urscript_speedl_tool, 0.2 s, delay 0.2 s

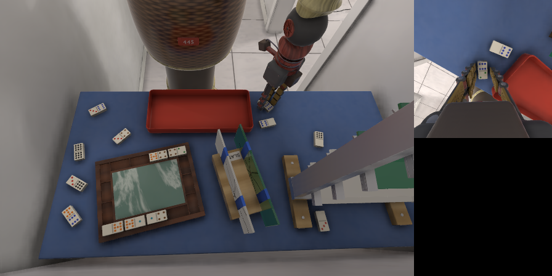R 214 587 400, 0 100 0, -78 0 -63, 37. Base. Camera 1374, 3 91 41, 100 -4 0

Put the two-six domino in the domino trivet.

speedl(in_tool([0.000, 0.000, 0.000, 0.00, 0.00, 0.00]), a=5)
rq_move(222)
set_base([0.000, 0.000, 0.00])
